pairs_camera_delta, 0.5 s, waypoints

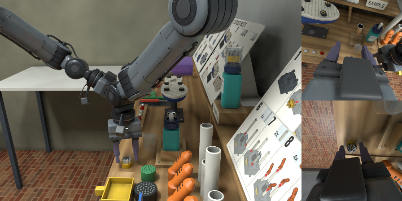R -75 174 824, 3 94 34, 98 -9 16, 46. L -72 -6 928, 86 50 12, -7 35 -93, 68. Base. Camera 477, -3 -94 -34

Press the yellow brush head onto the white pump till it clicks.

R: position x=+1 y=+17 z=+6 | L: position x=+0 y=+0 z=+0 | base forward=+0 left=+0 turn_left=+0.0
